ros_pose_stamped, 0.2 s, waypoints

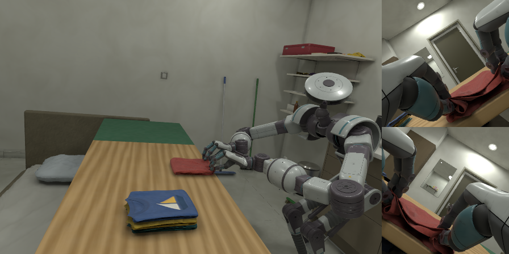R 809 -80 39, 73 12 -67, 65 14 74, 0, tips 21 49 154, 31 65 155, 4 59 154. L 803 64 38, 74 -9 -67, -66 11 -74, 0, tips 27 -55 153, 30 -76 153, 11 -65 157. Base. Camera 1239 1314 551, -22 -95 -22, -97 19 11
right_pose: {position: {x: 0.8086, y: -0.0803, z: 0.0386}, orientation: {x: 0.580, y: 0.705, z: 0.307, w: 0.268}}
right_gripper: {position: 0.0000}
right_thumb: {thumb_x: 0.0214, thumb_y: 0.0488, thumb_z: 0.1537}
right_index: {index_x: 0.0313, index_y: 0.0649, index_z: 0.1554}
right_middle: {middle_x: 0.0036, middle_y: 0.0592, middle_z: 0.1538}
left_pose: {position: {x: 0.8034, y: 0.0643, z: 0.0377}, orientation: {x: -0.594, y: 0.694, z: -0.302, w: 0.273}}
left_gripper: {position: 0.0000}
left_thumb: {thumb_x: 0.0271, thumb_y: -0.0551, thumb_z: 0.1529}
left_index: {index_x: 0.0300, index_y: -0.0759, index_z: 0.1533}
left_middle: {middle_x: 0.0111, middle_y: -0.0651, middle_z: 0.1566}
base: {forward: 0.0000, left: 0.0000, turn_left: 0.000}

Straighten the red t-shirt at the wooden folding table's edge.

right_pose: {position: {x: 0.8087, y: -0.0806, z: 0.0386}, orientation: {x: 0.578, y: 0.706, z: 0.308, w: 0.271}}
right_thumb: {thumb_x: 0.0263, thumb_y: 0.0857, thumb_z: 0.1366}
right_index: {index_x: 0.0281, index_y: 0.0403, index_z: 0.1437}
right_middle: {middle_x: 0.0068, middle_y: 0.0490, middle_z: 0.1478}
left_pose: {position: {x: 0.8031, y: 0.0646, z: 0.0365}, orientation: {x: -0.594, y: 0.694, z: -0.301, w: 0.273}}
left_thumb: {thumb_x: 0.0261, thumb_y: -0.0872, thumb_z: 0.1366}
left_index: {index_x: 0.0293, index_y: -0.0591, index_z: 0.1471}
left_middle: {middle_x: 0.0072, middle_y: -0.0489, middle_z: 0.1477}
base: {forward: 0.0001, left: 0.0000, turn_left: 0.000}
